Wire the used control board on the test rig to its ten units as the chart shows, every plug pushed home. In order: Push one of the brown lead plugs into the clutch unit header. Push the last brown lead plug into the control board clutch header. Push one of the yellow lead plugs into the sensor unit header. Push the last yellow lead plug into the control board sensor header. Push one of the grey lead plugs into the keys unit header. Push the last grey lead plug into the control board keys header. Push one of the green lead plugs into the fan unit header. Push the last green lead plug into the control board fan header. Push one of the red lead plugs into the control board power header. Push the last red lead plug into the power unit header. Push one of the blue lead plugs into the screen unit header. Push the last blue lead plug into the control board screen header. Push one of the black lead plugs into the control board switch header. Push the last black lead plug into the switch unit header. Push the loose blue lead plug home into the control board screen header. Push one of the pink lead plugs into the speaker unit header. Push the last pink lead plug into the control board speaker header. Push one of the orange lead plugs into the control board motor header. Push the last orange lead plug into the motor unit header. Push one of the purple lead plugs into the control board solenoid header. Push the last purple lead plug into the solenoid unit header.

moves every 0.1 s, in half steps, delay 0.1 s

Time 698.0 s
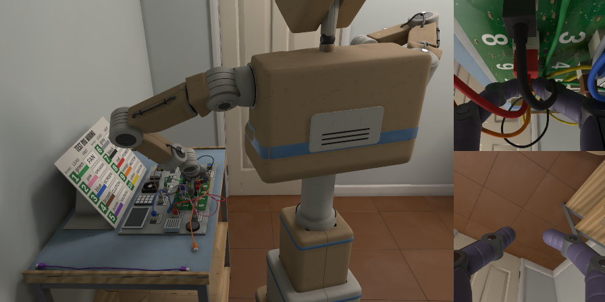C527 R610638569493598516410501455026t500479646i500521647e664550559 L463686549505576565400502506005t500510644i500489645e426595476

hold
hold
hold
hold
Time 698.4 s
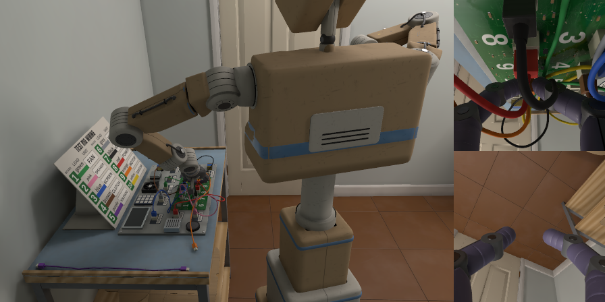C527 R610638569493598516410501455026t500479646i500521647e664550559 L463686549505576565400502506005t500510644i500489645e426595476

hold
hold
hold
hold
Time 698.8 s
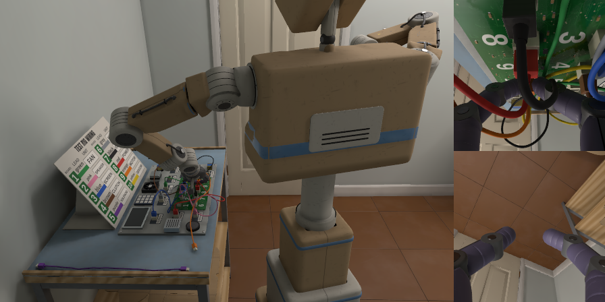C527 R610638569493598516410501455026t500479646i500521647e664550559 L463686549505576565400502506005t500510644i500489645e426595476

hold
hold
hold
hold
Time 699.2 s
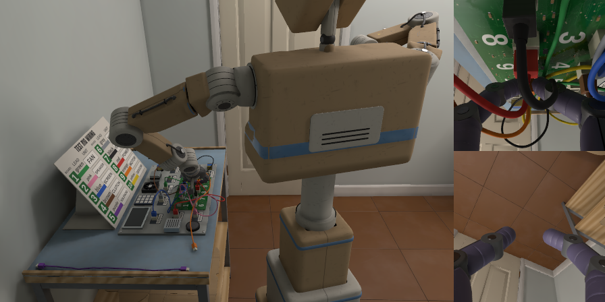C527 R610638569493598516410501455026t500479646i500521647e664550559 L463686549505576565400502506005t500510644i500489645e426595476

hold
hold
hold
hold
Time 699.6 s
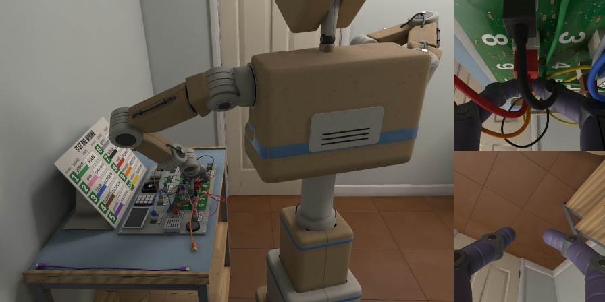C527 R610638569493598516410501455026t500479646i500521647e664550559 L463686549505576565400502506005t500510644i500489645e426595476

hold
hold
hold
hold
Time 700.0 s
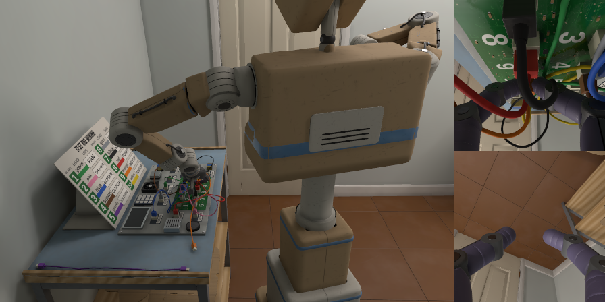C527 R610638569493598516410501455026t500479646i500521647e664550559 L463686549505576565400502506005t500510644i500489645e426595476

hold
hold
hold
hold
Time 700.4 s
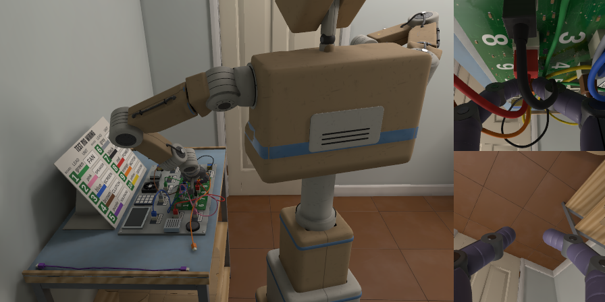C527 R610638569493598516410501455026t500479646i500521647e664550559 L463686549505576565400502506005t500510644i500489645e426595476

hold
hold
hold
hold
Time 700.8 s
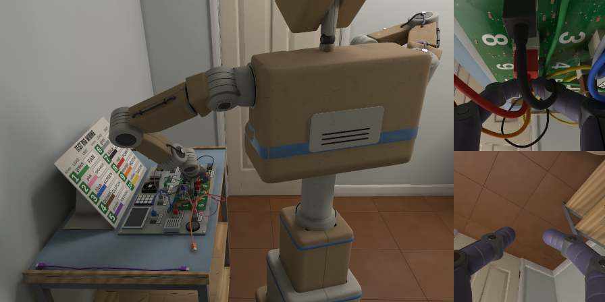C527 R610638569493598516410501455026t500479646i500521647e664550559 L463686549505576565400502506005t500510644i500489645e426595476

hold
hold
hold
hold
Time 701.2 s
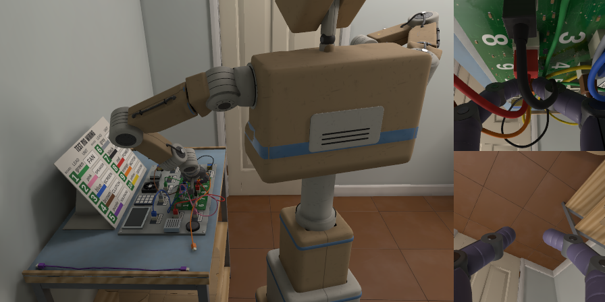C527 R610638569493598516410501455026t500479646i500521647e664550559 L463686549505576565400502506005t500510644i500489645e426595476

hold
hold
hold
hold
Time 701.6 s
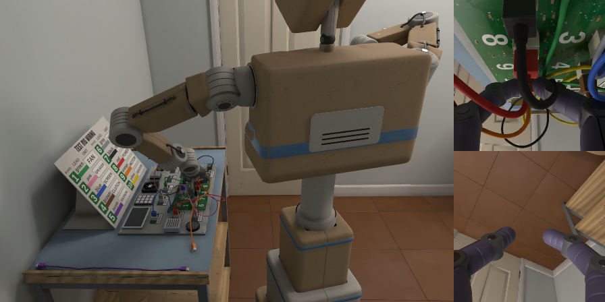C527 R610638569493598516410501455026t500479646i500521647e664550559 L463686549505576565400502506005t500510644i500489645e426595476

hold
hold
hold
hold
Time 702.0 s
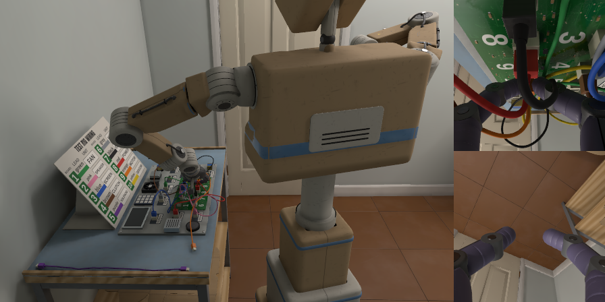C527 R610638569493598516410501455026t500479646i500521647e664550559 L463686549505576565400502506005t500510644i500489645e426595476

hold
hold
hold
Lt500473484i500540473
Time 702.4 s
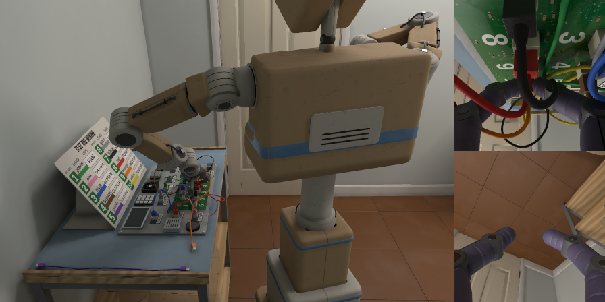C527 R610638569493598516410501455026t500479646i500521647e664550559 L463686549505576565400502506005t500510644i500489645e426595476

Lt500483490i500528484
Lt500499499i500507497
Lt500508501i500493501
Lt500509501i500492501
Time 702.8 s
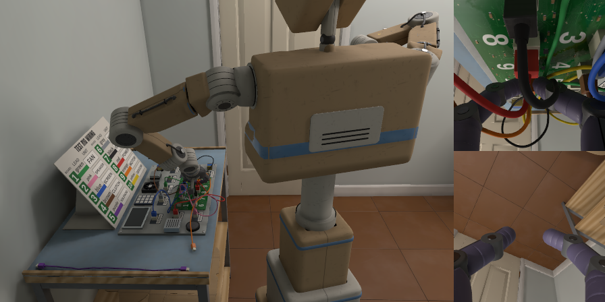C527 R610638569493598516410501455026t500479646i500521647e664550559 L464686549505576565400502506006t500511645i500489645e426595476

Lt500509501i500491501
Lt500506501i500495501
Lt500504501i500499500
Lt500502501i500501500
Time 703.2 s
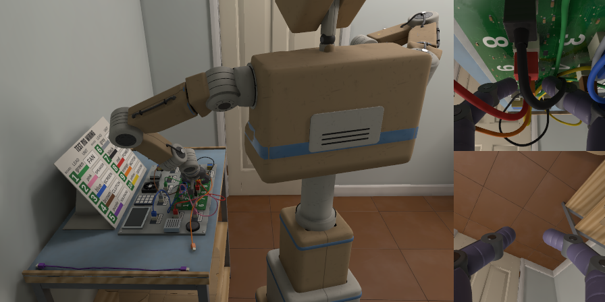C527 R610638569493598516410501455026t500479646i500521647e664550559 L463686549505576565400502506024t500521646i500480646e426595476

Lt500501501e500494513
Le498488521
Lt500499500e498486526
Le498488521
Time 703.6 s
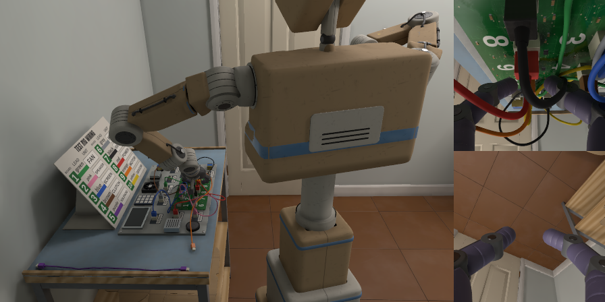C527 R610638569493598516410501455026t500479646i500521647e664550559 L463686549505576565400502506024t500522647i500481646e426593479

L499484488t500498500
L497468474
L486454460
L472444453
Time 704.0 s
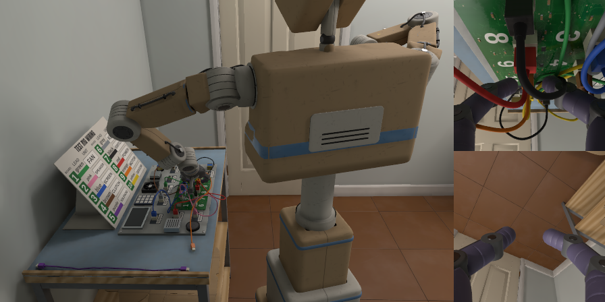C527 R610638569493598516411501455026t500479646i500521647e664550559 L463683547505576565400502505022t500520647i500481646e425590478

L449434449t500499499
L436426449
L441416458489502499500
L459412469476502499500
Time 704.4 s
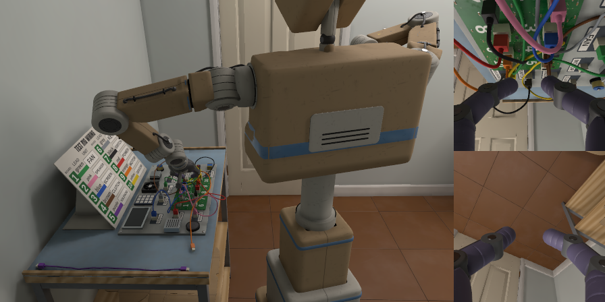C527 R610638568493598516410501455026t500479646i500521647e664550559 L453670537505576565400501505021t500519646i500481646e422577461

L473416469463502502500
L483430445451502505500
L489452421442500505500
L496474413437500505500
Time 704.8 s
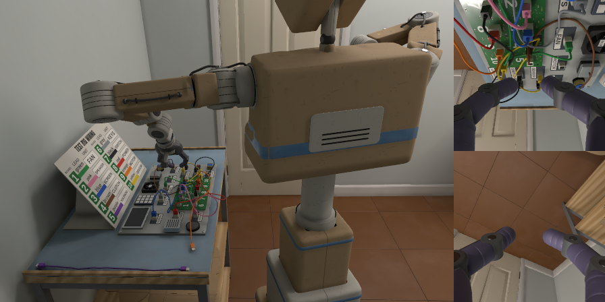C527 R610638569493598516410501455026t500479646i500521647e664550559 L447654528505589546400502507021t500519646i500481646e423567450

L500490422442500505500
L503496448457500506500
L506498470471500504500
L508498479479500501500e497506538
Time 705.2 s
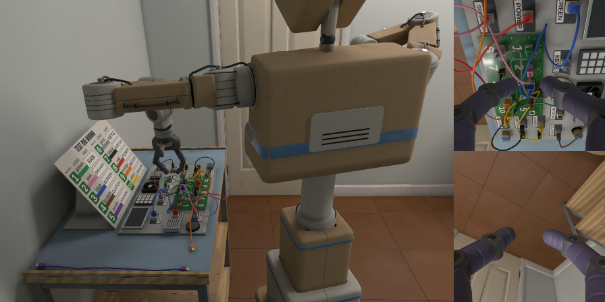C527 R610638569493598516411501455026t500479646i500521647e664550559 L446651512502599510400502506021t500519646i500481646e421569459

Re500500500 L508498479482500500500e498490537
Re500500500 L506498478484500501500e499480535
Re501500498 L502496477483500503500e499476535
L502496474483500503500e504476533
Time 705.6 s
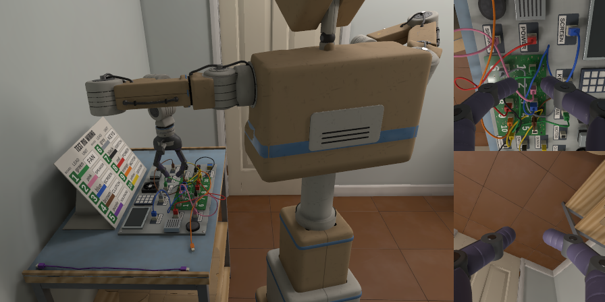C527 R610638569493598516410501455026t500479646i500521647e664550559 L447651507502600498400502506021t500519646i500481646e421568465

L507496468477498502500e503474544
L517498448461496503500e506466574
L524498427445494502500
L533498418441490502500
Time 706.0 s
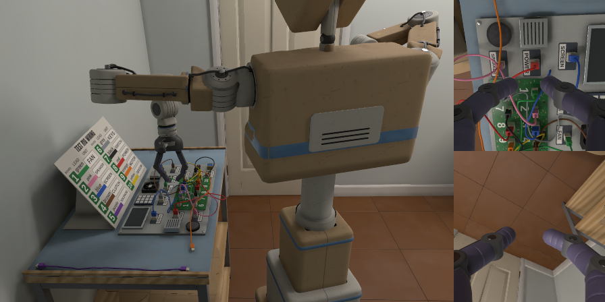C527 R610638568493598516410501455026t500479646i500521647e664549559 L448651499500598479400501504021t500519646i500481646e421562475

L543502412442484501500
L550506402444480497500
L552520398453478495500e513534542
L546554411473476496500
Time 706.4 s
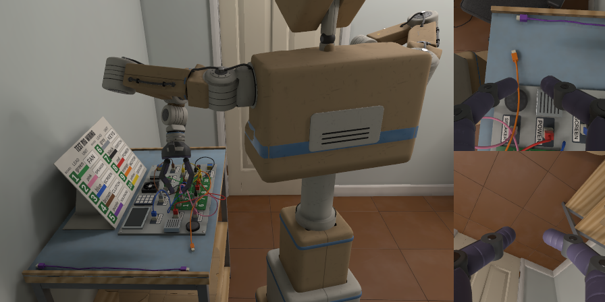C527 R610638569493598516411501455026t500479646i500521647e664549559 L456652480504581442400500494021t500519646i500481646e425563491

L536582435490476497500
L522598464498478499500e501576489
L508592488502484501500e504570491
L504584495502486501500e508564493
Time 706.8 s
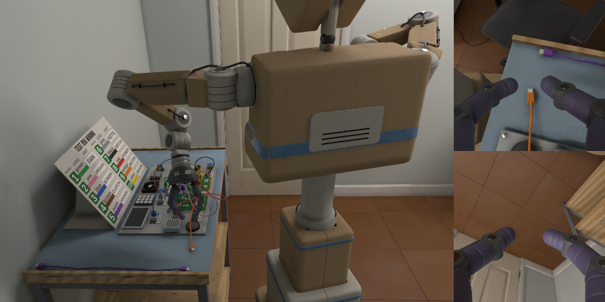C527 R610638568493598516410501455026t500479646i500521647e664549559 L464667467515573433402500478021t500519646i500481646e425575493

L504568497e510550498
L504552497504496500500e510542498
L505534498e506526496
hold
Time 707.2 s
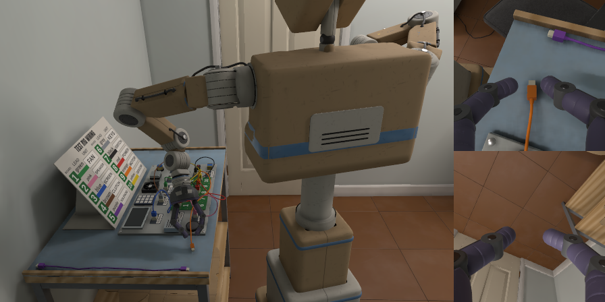C527 R610638569493598516410501455026t500479646i500521647e664549559 L464682466519573434404500472021t500519646i500481646e427587493

L503502499
hold
L501498498
L501502498502500501500t500499500i500502500
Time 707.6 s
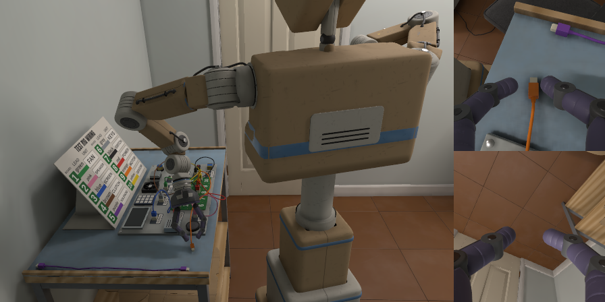C527 R610638569493598516410501455026t500479646i500521647e664549559 L464684466519574435404500472021t500519646i500481646e428589492

L499510497505504503500t500491497i500513495
L498516499507508504500t500497499i500505498
L498520499508508502500t500489496i500516494
L498520499t500504502i500494503
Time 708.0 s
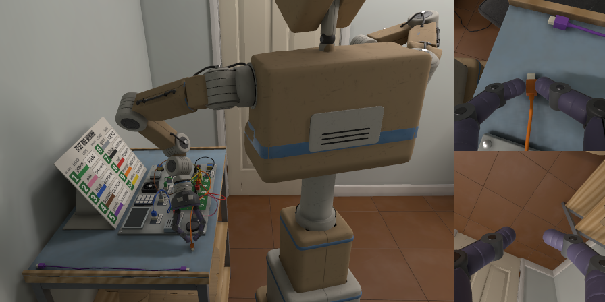C527 R610638568493598516410501455026t500479646i500521647e664549559 L464687466516576437403500475008t500514644i500489644e428589492

L499520497
L501518498502500501500
L501514498
L503508499
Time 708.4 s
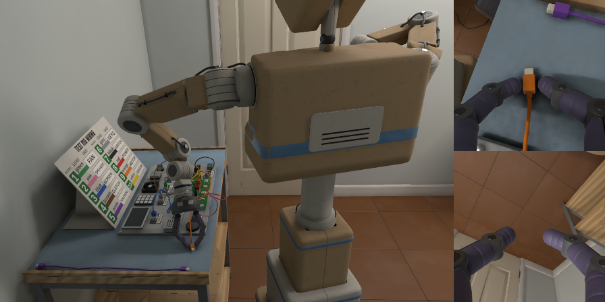C527 R610638569493598516410501455026t500479646i500521647e664549559 L464692466515577438403500476016t500517646i500484646e429592493

L501502498
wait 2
Lt500496500i500504500
hold
Lt500495500i500505500
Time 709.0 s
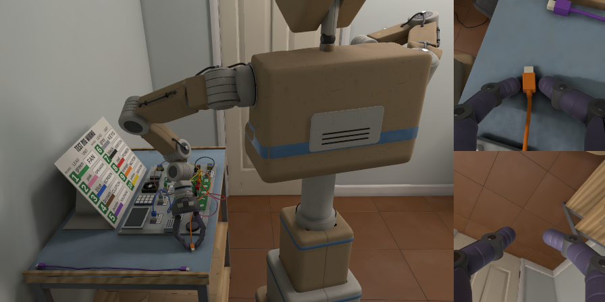C527 R610638569493598516410501455026t500479646i500521647e664549559 L463693466515577439403500476017t500517646i500484647e430593493

Lt500495500i500505500
Lt500494500i500505500
Li500505500
L505502498t500490495i500513494
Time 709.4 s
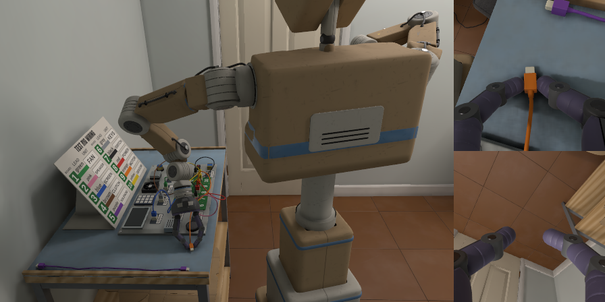C527 R610638569493598516410501455026t500479646i500521647e664549559 L463692466515577438403499476010t500515647i500488647e430592493

Lt500478488i500529482
Lt500468480i500541469
Lt500468480
hold
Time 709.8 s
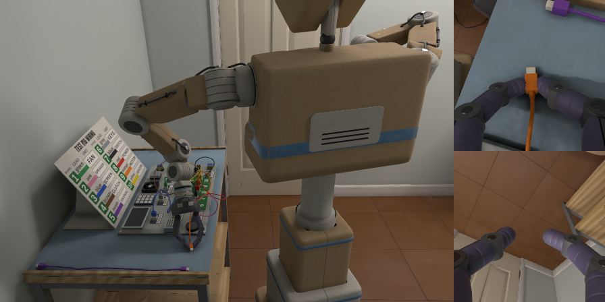C527 R610638568493598516411501455026t500479646i500521647e664549559 L463693466515577438403499476005t500513646i500491646e430593493

Lt500469481
L504492500
L504474500
L500452500t500473485i500536476
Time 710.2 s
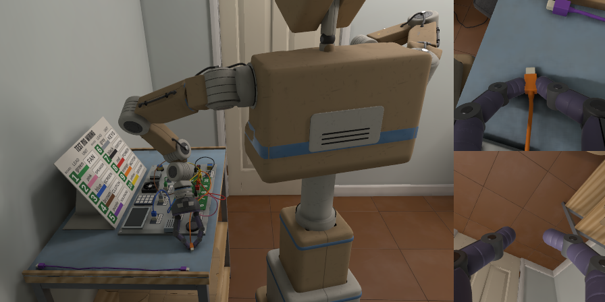C527 R610638569493598516410501455026t500479646i500521647e664549559 L464692466515578439403500476005t500512645i500491646e430592493

L499432502t500479489i500529483
L499414506t500484493i500522489
L496400518502500501500t500481491i500526486
L490404539505500503500t500477489i500530482
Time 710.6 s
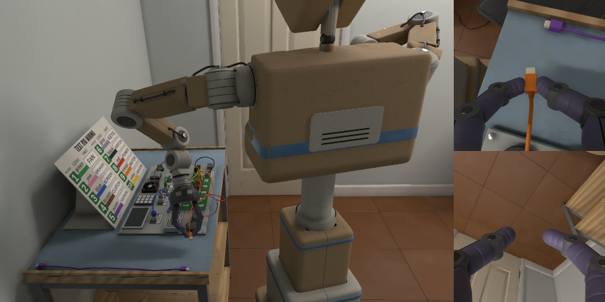C527 R610638568493598516410501455026t500479646i500521647e664549559 L463677468515578440403500476006t500513645i500491646e424581487

L478430572515500505500t500474486i500534478e492446498
L470456599526502506500t500472484i500538474e497450514
L464478614534504508500t500469481i500541469
L464492614539506510500
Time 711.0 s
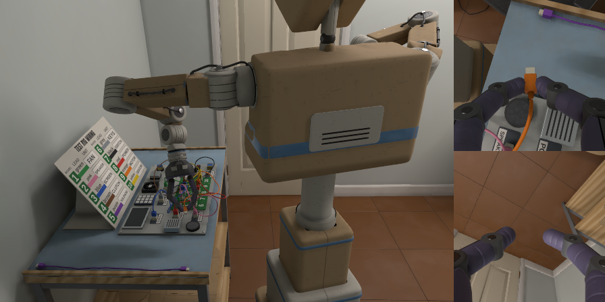C527 R610638569493598516410501455026t500479646i500521647e664549559 L459665482513585449403500476005t500512645i500491646e423573486

L465496612546508511500
L465496612550510511500
L464496614553512510500
L463496616556512509500
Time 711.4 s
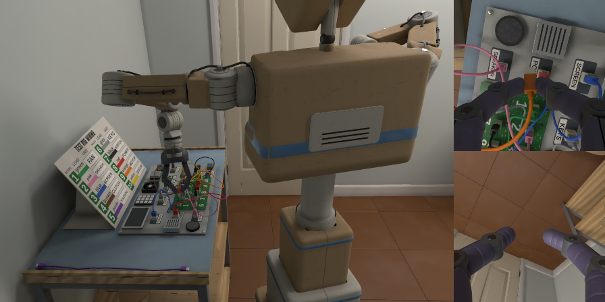C527 R610638569493598516411501455026t500479646i500521647e664549559 L451665506504597477402500481005t500512645i500491646e423570485

L463496616556514508500
L463498613556514508500
L462498615557514506500
L463498613554514504500
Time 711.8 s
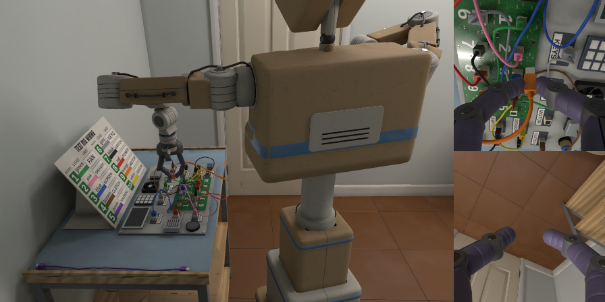C527 R610638569493598516410501455026t500479646i500521647e664549559 L443665532499599515400500491005t500512645i500491646e421571479

L463498613550514502500
L463504609546512502500
L468518593539510501500e506520529
L476534573533508501500
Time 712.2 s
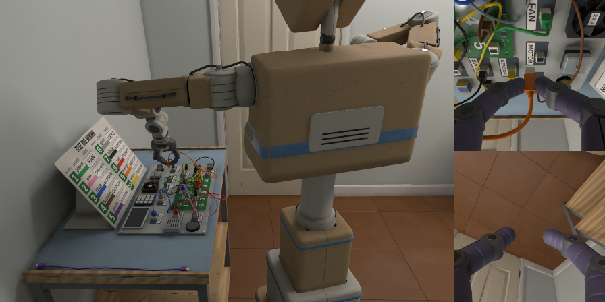C527 R610638568493598516410501455026t500479646i500521647e664549559 L435665557501588547400500501005t500512645i500491646e421574478

L485548544524506501500
L492556521518504500500
L499550506
L502534501506500501500
